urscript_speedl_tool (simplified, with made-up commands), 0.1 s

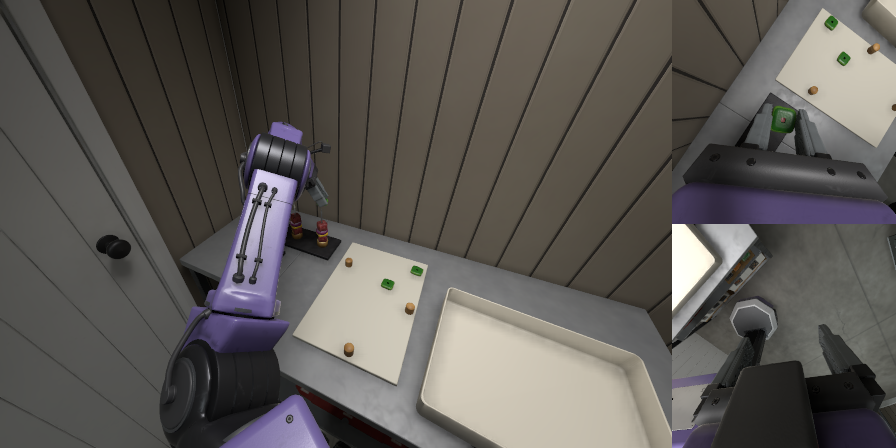R 497 263 -231, 0 100 0, 58 0 -82, 94. L -42 412 695, 47 88 -2, -3 0 -100, 34. Base. Head 55 36. Camera 620, 0 59 81, 100 0 0

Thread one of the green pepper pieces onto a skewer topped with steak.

right: speedl(in_tool([0.000, 0.000, 0.000, 0.00, 0.00, 0.00]), a=5)
right: rq_move(0)
left: speedl(in_tool([0.000, 0.000, 0.000, 0.00, 0.00, 0.00]), a=5)
left: rq_move(170)
set_base([0.000, 0.000, 0.00])
set_head([0.00, 0.00])
